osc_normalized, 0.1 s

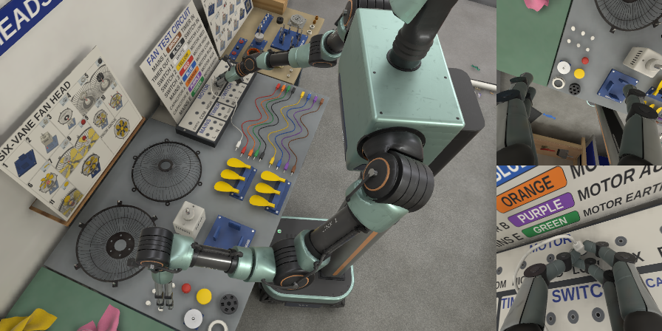R 496 -559 853, 67 -16 -72, -45 -86 -23, 0, tips 0 -7 143, 12 13 147, -12 -5 141. L 529 343 1079, 0 0 -100, 0 -100 0, 126, tips 0 75 145, 12 -74 147, -12 -74 147. Base. Camera 356 581 2070, -1 -51 -86, -100 -5 5

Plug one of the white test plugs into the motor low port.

[0.002, -0.002, 0.022, 0.000, 0.000, 0.000, 1.00, 0.000, -0.087, 0.050, 0.000, 0.094, 0.044, 0.000, 0.037, 0.019, 0.002, -0.003, 0.000, 0.000, 0.000, 0.000, -1.00, 0.000, 0.000, 0.000, 0.000, 0.000, 0.000, 0.000, 0.000, 0.000, 0.000, 0.000, 0.000]
